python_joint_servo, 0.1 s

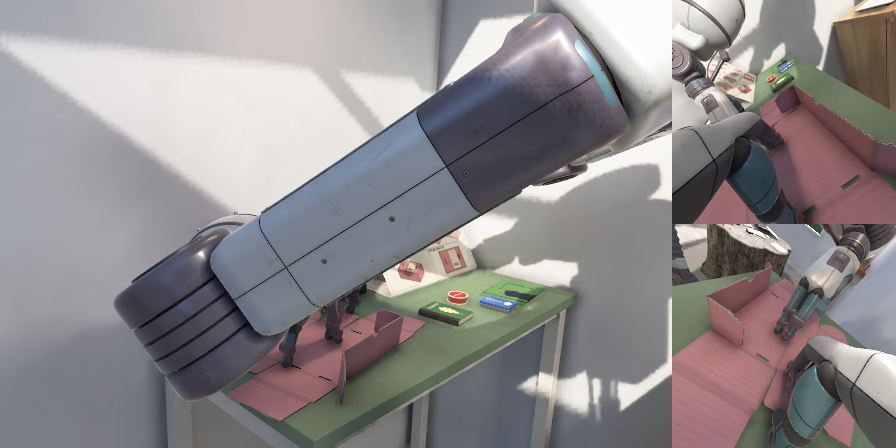R joints 73 30 -88 64 102 -61 -75, 720 -142 802, 3 -18 -98, -16 97 -18, 9, tips 25 22 137, 30 52 79, 8 50 80. L joints 53 33 -65 86 80 -56 -47, 634 26 821, 2 -2 -100, -10 99 -2, 118, tips 23 9 151, 30 -129 154, 6 -130 154. Torso joints 565. Base. Camera -67 669 1267, 69 -69 -21, -70 -71 3
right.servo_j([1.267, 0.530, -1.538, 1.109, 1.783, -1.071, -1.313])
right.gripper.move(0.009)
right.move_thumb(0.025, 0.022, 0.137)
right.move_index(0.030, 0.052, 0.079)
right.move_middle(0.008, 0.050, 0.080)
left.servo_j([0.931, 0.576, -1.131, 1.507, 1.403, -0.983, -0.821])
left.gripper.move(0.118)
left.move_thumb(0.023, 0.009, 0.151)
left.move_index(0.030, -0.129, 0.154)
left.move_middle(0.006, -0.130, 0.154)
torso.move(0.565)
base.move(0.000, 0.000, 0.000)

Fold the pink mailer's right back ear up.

right.servo_j([1.287, 0.527, -1.560, 1.118, 1.801, -1.066, -1.305])
right.gripper.move(0.000)
right.move_thumb(0.024, 0.027, 0.134)
left.servo_j([0.945, 0.559, -1.155, 1.482, 1.370, -1.007, -0.793])
left.gripper.move(0.117)
left.move_thumb(0.022, 0.009, 0.151)
left.move_middle(0.004, -0.130, 0.156)
torso.move(0.564)
